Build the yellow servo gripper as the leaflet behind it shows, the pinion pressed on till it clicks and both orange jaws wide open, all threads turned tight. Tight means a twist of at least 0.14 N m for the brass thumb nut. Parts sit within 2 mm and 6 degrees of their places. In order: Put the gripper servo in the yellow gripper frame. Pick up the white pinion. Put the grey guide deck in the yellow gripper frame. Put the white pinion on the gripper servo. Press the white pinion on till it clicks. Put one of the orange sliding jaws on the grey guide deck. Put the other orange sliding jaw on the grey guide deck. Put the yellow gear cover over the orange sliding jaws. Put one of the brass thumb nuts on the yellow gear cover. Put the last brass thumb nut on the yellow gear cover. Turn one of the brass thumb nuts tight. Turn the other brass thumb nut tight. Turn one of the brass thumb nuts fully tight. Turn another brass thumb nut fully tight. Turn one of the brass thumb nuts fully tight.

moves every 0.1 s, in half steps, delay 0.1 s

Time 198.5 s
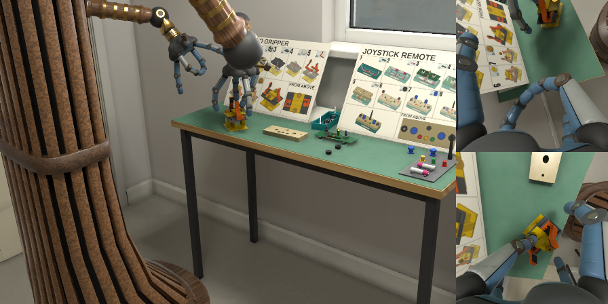C521 R506636706500600500401500488072t500503677i595500679m500595679r406500679e507567602 L468620764557579477462500407000t500508662i631500669m500492662r369500669e334535745

R494510496500608500500
R495510498500606500500
R497510497498604501500
R497510497498604501500
R497510497500604500500e474510505
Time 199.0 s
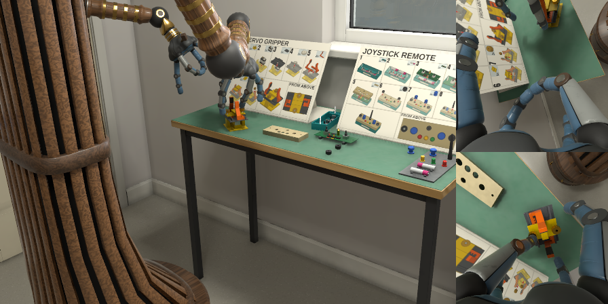C521 R505635706500600500437500578072t500503677i595500679m500595679r406500679e495573602 L468620764557579477463500407000t500508662i631500669m500492662r369500669e334535745

R498506496499590498500
R498496496500550500500
R500488496500516500500
R502488495
hold
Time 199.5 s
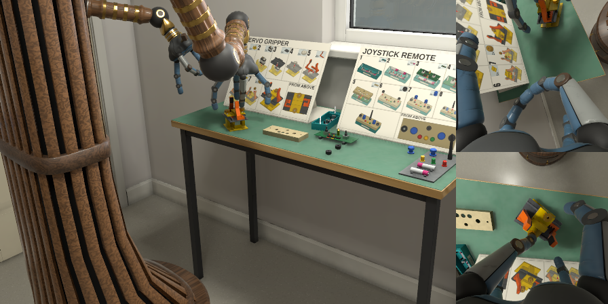C521 R505634706500600500484500599074t500500678i595500679m500595679r406500679e490575603 L468620764557579477463500407000t500508662i631500669m500492662r369500669e334535745

hold
R498498496
R498498496500486500500
R499500498500448500500
R501500497500414500500
R501498497500400500500
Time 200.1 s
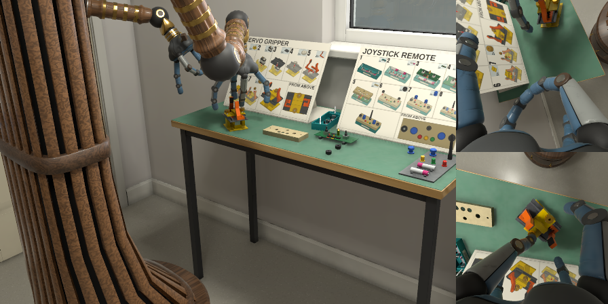C521 R505634706500600500466500594075t500500678i595500679m500595679r406500679e492574603 L468620764557579477463500407000t500508662i631500669m500492662r369500669e334535745

R499498498501400502500
R499498498501398502500e541480499
R501498497500396500500
R501498497500396500500
R500498496501396502500
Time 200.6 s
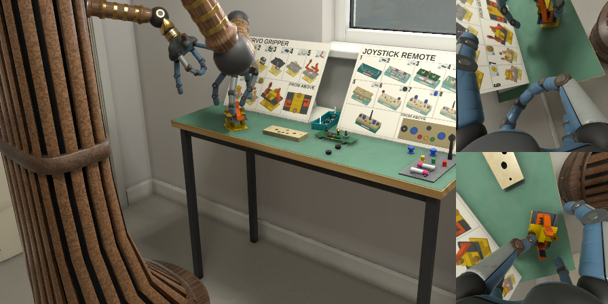C521 R505634706500600500403500523075t500500678i595500679m500595679r406500679e501570602 L468620764557579477463500407000t500508662i631500669m500492662r369500669e334535745

R500498496501394502500
R501498497500394500500e551466506
R501498497500396500500
R499498498501396502500
R499498498501396502500
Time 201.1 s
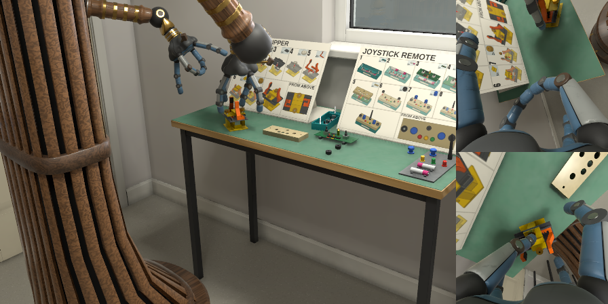C521 R505634706501600500430500428075t500500678i595500679m500595679r406500679e514562602 L468620764557579477463500407000t500508662i631500669m500492662r369500669e334535745

R501496497501396502500
R501500497501412502500
R501512497501454502500
R501518497501506502500
R498512496500560500500
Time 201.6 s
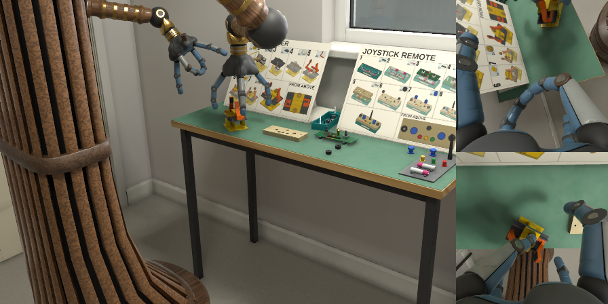C521 R505635706500600500505500400074t500501678i595501679m500595679r406500679e523554604 L468620764557579477463500407000t500508662i631500669m500492662r369500669e334535745

R498510495498596501500
R498510495498608501500
R498510495500608500500
R498510495500608500500
R498508495500608500500
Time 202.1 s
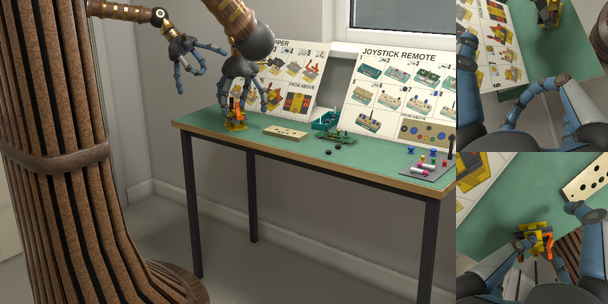C521 R505636707500600500431500428071t500504677i595500679m500595679r406500679e514562602 L468620764557579477463500407000t500508662i631500669m500492662r369500669e334535745

R496508495500608500500
R496508495498608501500
R497508497498606501500
R497510497499604498500
R497508497499604498500e467514504
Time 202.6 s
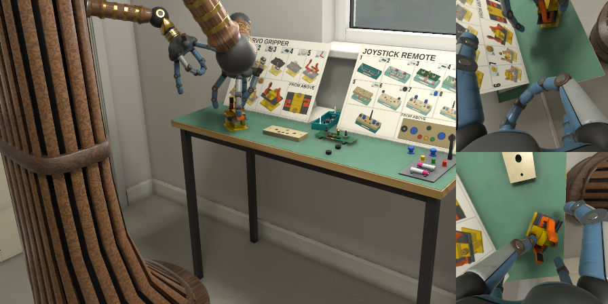C521 R505636706499600500402499522072t500503677i595500679m500595679r406500679e501570602 L468620764557579477463500407000t500508662i631500669m500492662r369500669e334535745

R497508497500602500500
R498510496500602500500
R498510496500604500500
R498506496500588500500
R498494496500546500500
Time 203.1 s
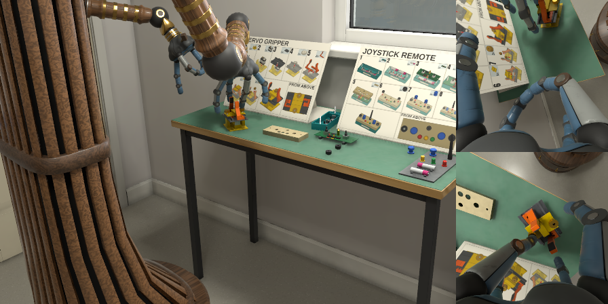C521 R505636706500600500465500594072t500503677i595500679m500595679r406500679e492574603 L468620764557579477463500407000t500508662i631500669m500492662r369500669e334535745

R498486496
hold
hold
hold
hold
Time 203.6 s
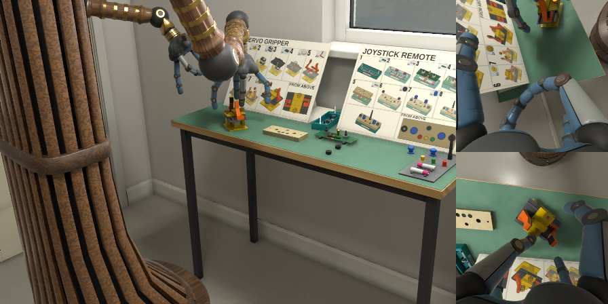C521 R505634706500600500484500599075t500500678i595500679m500595679r406500679e490575603 L468620764557579477463500407000t500508662i631500669m500492662r369500669e334535745

R501498497500458500500
R501500497500414500500e533486500
R501500497500400500500
R501498497500400500500
R501498497501398502500
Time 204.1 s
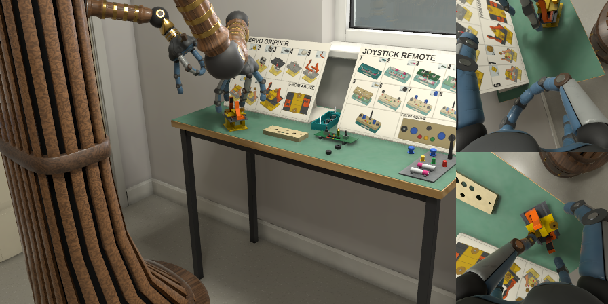C521 R505634706500600500436500577075t500500678i595501679m500595679r406500679e495573602 L468620764557579477463500407000t500508662i631500669m500492662r369500669e334535745

R501498497501396502500
R499498498500396500500
R499498498500396500500e547472503
R501498497500394500500
R503498497501394502500
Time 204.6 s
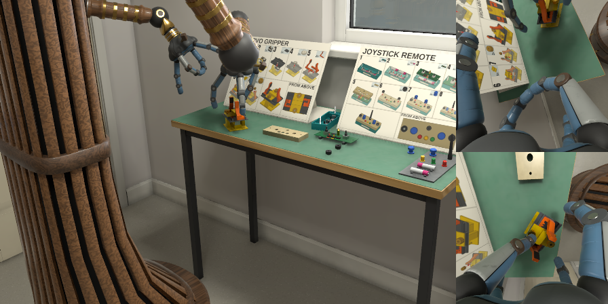C521 R505634706500600500401500487075t500500678i595501679m500595679r406500679e505568602 L468620764557579477463500407000t500508662i631500669m500492662r369500669e334535745

R500496496501396502500
R499496498501396502500
R499498498500396500500
R501498497500396500500
R501500497501406502500
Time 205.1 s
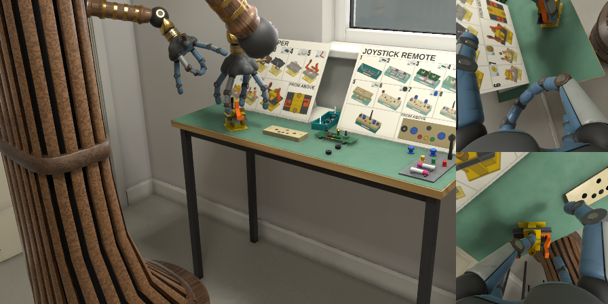C521 R505634706501600500461500408075t500500678i595501679m500595679r406500679e518559603 L468620764557579477463500407000t500508662i631500669m500492662r369500669e334535745

R501510497501446502500
R498518496501494502500
R498512496501548502500
R498510495498590501500
R498510495498606501500
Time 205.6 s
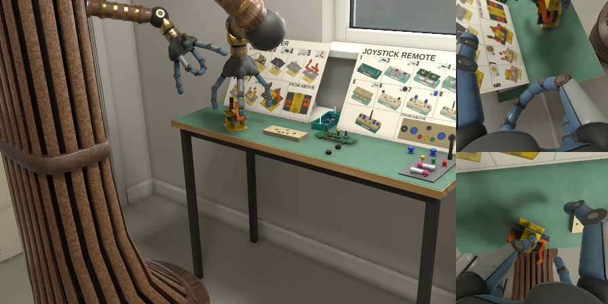C521 R505636707500600501489501401073t500502677i595500679m500595679r406500679e521556603 L468619764557579477463500407000t500508662i631500669m500492662r369500669e334535745

R498510496500610500500
R498508495500610500500
R498508495500608500500
R498508495500608500500
R496508495500608500500
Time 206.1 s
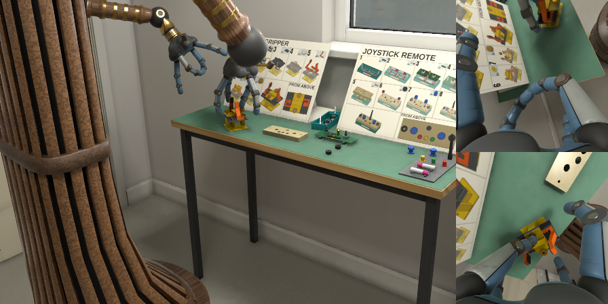C521 R505636706500600500409500458071t500504677i595500679m500595679r406500679e508566601 L468620764557579477463500407000t500508662i631500669m500492662r369500669e334535745

R497508497498606501500
R497508497498604501500e467516509
R498508496500604500500e468514506
R498508496499602498500e465514505
R498508496499602498500e466512507
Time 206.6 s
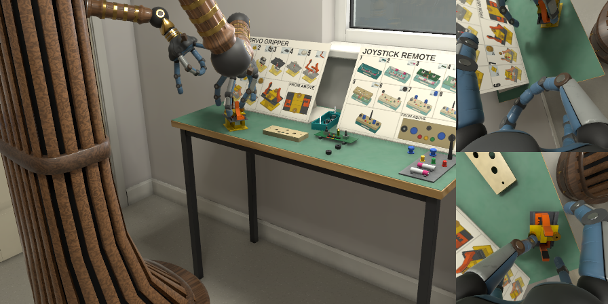C521 R505636706499600500416499555071t500504677i595500679m500595679r406500679e498572602 L468620764557579477463500407000t500508662i631500669m500492662r369500669e334535745

R498508496500604500500e469512505
R498506496500594500500
R500496496500554500500
R500486496500518500500
R500488496
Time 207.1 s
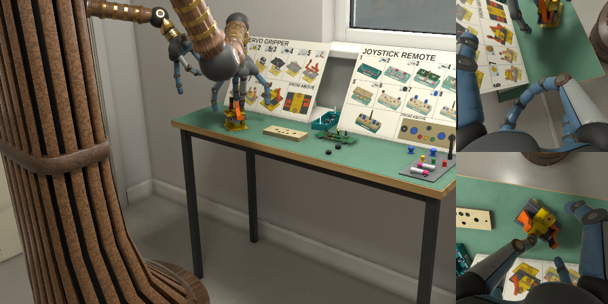C521 R505635706500600500482500598073t500502678i595500679m500595679r406500679e490575603 L468620764557579477463500407000t500508662i631500669m500492662r369500669e334535745

hold
hold
hold
R501498497500456500500
R499498498500412500500
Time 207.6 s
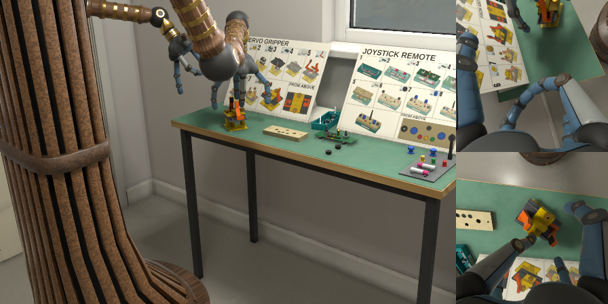C521 R505634706500600500479500598075t500500678i595501679m500595679r406500679e490575603 L468620764557579477463500407000t500508662i631500669m500492662r369500669e334535745

R501498497500400500500
R501498497500400500500
R501498497500400500500e542480501
R501498497500398500500
R500498496500394500500
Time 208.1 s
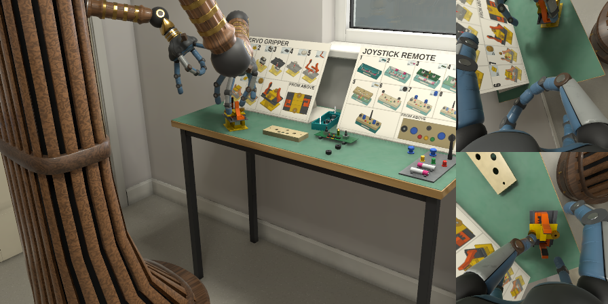C521 R505634706501600500407501537075t500500678i595501679m500595679r406500679e499571602 L468620764557579477463500407000t500508662i631500669m500492662r369500669e334535745

R498498496501394502500
R499498498501396502500
R499498498500396500500
R501498497500396500500
R501498497501396502500e551460510
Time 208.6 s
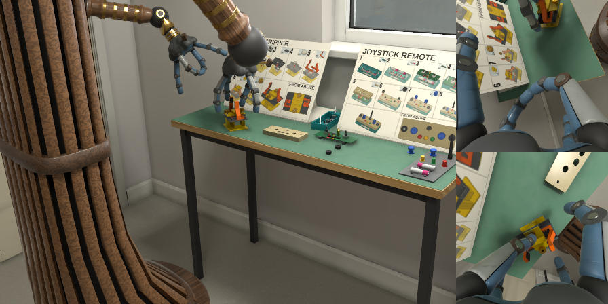C521 R505634706501600500420501439075t500500678i595501679m500595679r406500679e510565602 L468620764557579477463500407000t500508662i631500669m500492662r369500669e334535745

R501498497501396502500
R501498497501394502500
R498500496499404503500
R501510497500446500500
R501520497500496500500
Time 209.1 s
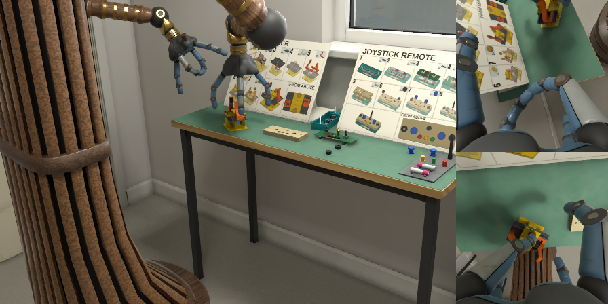C521 R505635706500600500503500400075t500500678i595501679m500595679r406500679e523554604 L468620764557579477463500407000t500508662i631500669m500492662r369500669e334535745

R498514496501550502500
R498512495501590502500
R498512495500606500500
R497512493498608501500
R497512493498608501500
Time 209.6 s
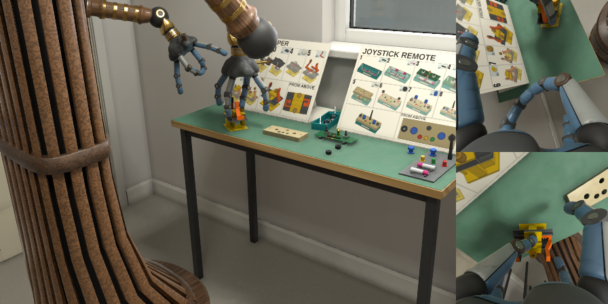C521 R505636707500600501442501419072t500503677i595500679m500595679r406500679e517560602 L468620764557579477463500407000t500508662i631500669m500492662r369500669e334535745

R496512495498608501500
R496512495500608500500
R494510496500608500500
R494510496500606500500
R494512496500604500500
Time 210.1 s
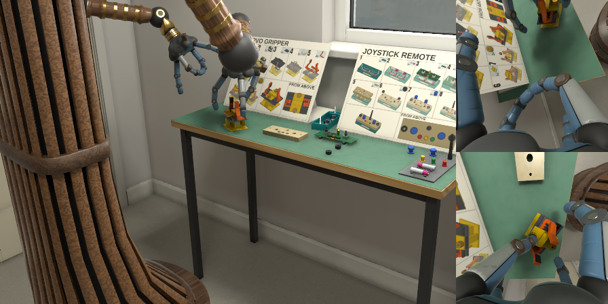C521 R506636706500600500400500508072t500503677i595500679m500595679r406500679e504569602 L468620764557579477462500407000t500508662i631500669m500492662r369500669e334535745

R497512497500604500500
R497512497500602500500
R497512497500602500500e472510506
R497510497500604500500
R497508497500594500500
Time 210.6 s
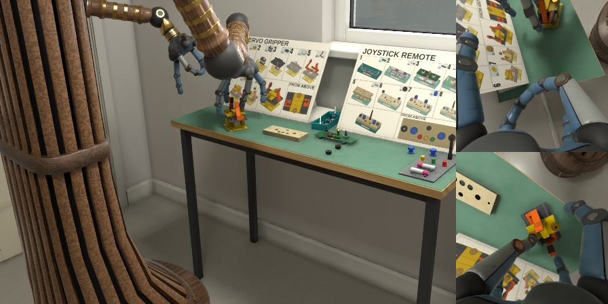C521 R505636706500600500452500588072t500503677i595500679m500595679r406500679e494573603 L468620764557579477463500407000t500508662i631500669m500492662r369500669e334535745

R498496496500554500500
R498486496500518500500
hold
R500494496
hold
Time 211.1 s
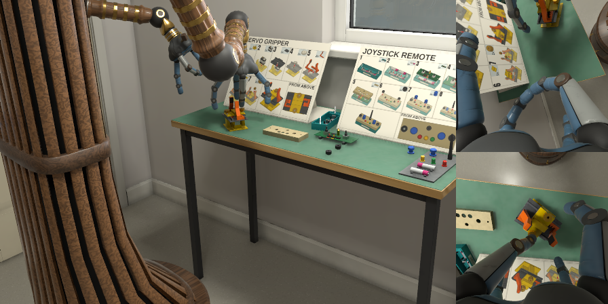C521 R505634706500600500484500599075t500500678i595500679m500595679r406500679e490575603 L468620764557579477463500407000t500508662i631500669m500492662r369500669e334535745

hold
hold
R499498498500492500500
R499500498501456502500
R499500498501418502500
R502500499500402500500
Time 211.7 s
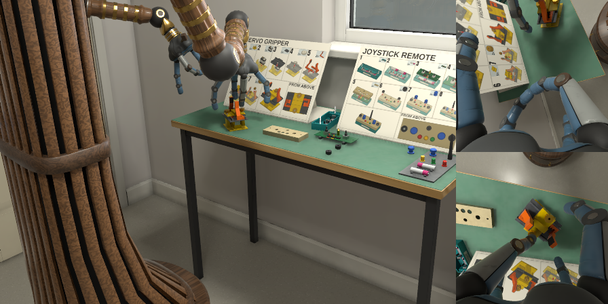C521 R505634706500600500470500595075t500500678i595501679m500595679r406500679e491574603 L468620764557579477463500407000t500508662i631500669m500492662r369500669e334535745

R499498498500400500500e540482502
R499498498500398500500
R501498497500396500500
R501498497501396502500
R501498497501396502500
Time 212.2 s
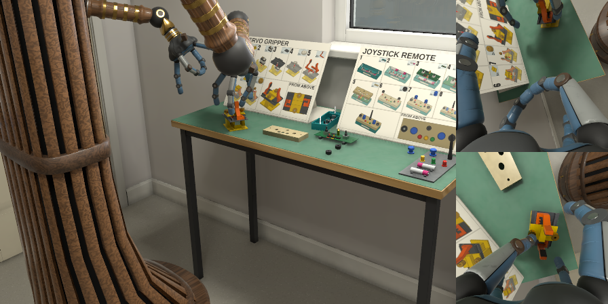C521 R505634707500600500404500527075t500500678i595500679m500595679r406500679e501570602 L468620764557579477463500407000t500508662i631500669m500492662r369500669e334535745

R501498497500394500500
R501498497500394500500e550468504
R500498496501396502500
R501498497501396502500
R499498498501396502500
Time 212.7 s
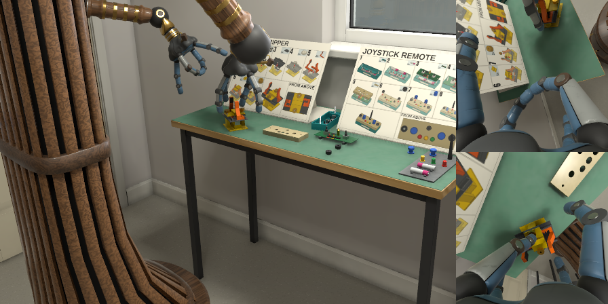C521 R505634706500600500427500431075t500500678i595500679m500595679r406500679e513563602 L468620764557579477463500407000t500508662i631500669m500492662r369500669e334535745

R501498497501396502500
R499500498501406502500
R499510498501446502500
R500520496501494502500
R500514496500548500500
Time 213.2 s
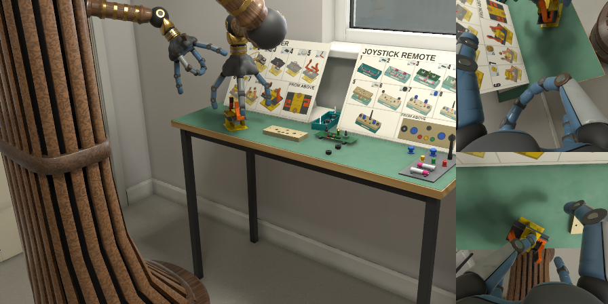C521 R505635707500600500504500400074t500501678i595501679m500595679r406500679e523554604 L468620764557579477463500407000t500508662i631500669m500492662r369500669e334535745

R499514494498590501500
R499512494498606501500
R497512493498610501500
R497512493500610500500
R495512494500608500500
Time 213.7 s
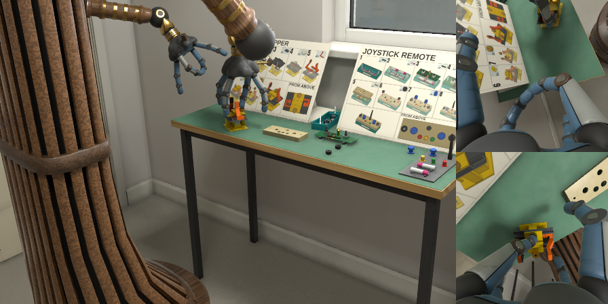C521 R505636707500600500434500425072t500503677i595500679m500595679r406500679e514562602 L468620764557579477463500407000t500508662i631500669m500492662r369500669e334535745

R495512494498608501500
R495512494498608501500
R494512496498606501500
R494512496498604501500e463516506
R494512496500602500500e468514506
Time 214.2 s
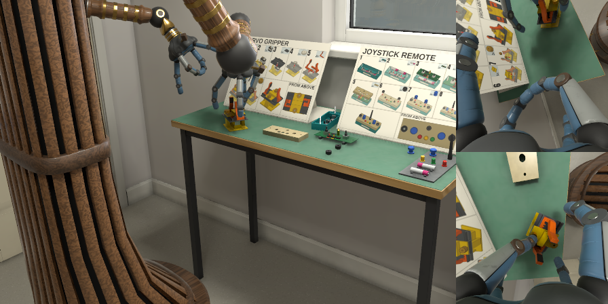C521 R506636706500600500402500518072t500503677i595500679m500595679r406500679e501570602 L468620764557579477462500407000t500508662i631500669m500492662r369500669e334535745

R496512495500602500500 Lt500498499
R497512497500604500500
R497512497498604501500
R497508497498592501500 Lt500499499
R497498497500554500500
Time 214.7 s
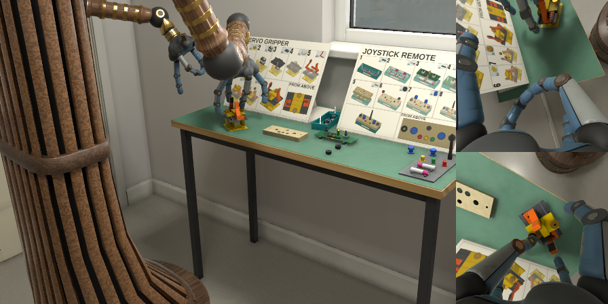C521 R505636707500600500461500592072t500503677i595500679m500595679r406500679e492574603 L468619764557579477463500407000t500508662i631500669m500491662r369500669e334535745

R498488495500518500500
R499486494500504500500
hold
hold
hold
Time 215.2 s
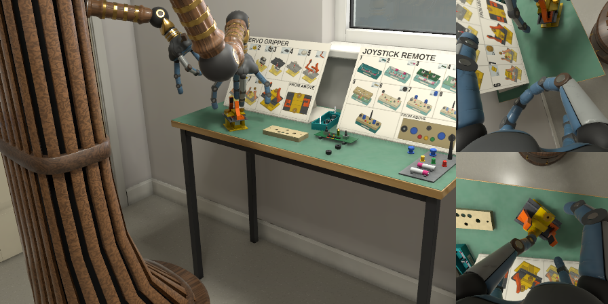C521 R505634706500600500484500599075t500500678i595500679m500595679r406500679e490575603 L468620764557579477463500407000t500508662i631500669m500491662r369500669e334535745

hold
R499500498500494500500
R499500498500456500500
R501500497500418500500
R503500497502404499500e537484499
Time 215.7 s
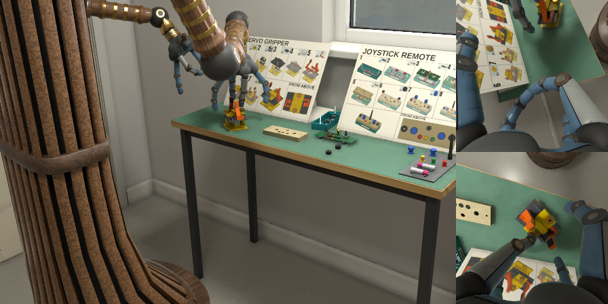C521 R505634706500600500461500592075t500500678i595501679m500595679r406500679e491574603 L468620764557579477463500407000t500508662i631500669m500491662r369500669e334535745

R501498497502400499500
R501498497500398500500
R499498498500396500500
R499498498500396500500
R501498497501396502500
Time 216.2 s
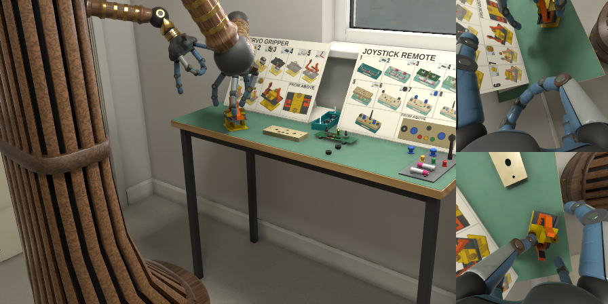C521 R505634707501600500401501517075t500500678i595501679m500595679r406500679e500570602 L468620764557579477463500407000t500508662i631500669m500491662r369500669e334535745

R501498497501394502500
R501498497500394500500e552466507
R498498496500396500500
R501498497501396502500
R501498497501396502500
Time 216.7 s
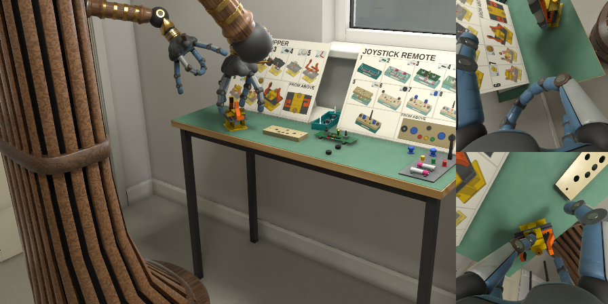C521 R505635706501600500435500424075t500500678i595501679m500595679r406500679e513563602 L468620764557579477463500407000t500508662i631500669m500491662r369500669e334535745

R501496497500396500500
R499500498500406500500
R499512498499446503500
R498520496499494503500
R500516496501548502500
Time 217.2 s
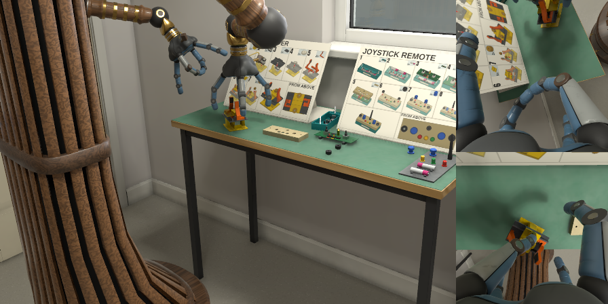C521 R505636707500600500504500400073t500502678i595500679m500595679r406500679e523554604 L468620764557579477463500407000t500508662i631500669m500491662r369500669e334535745

R499514494500590500500
R499514492498606501500 L501498497
R497512493498610501500
R497512493498610501500
R495514494500608500500
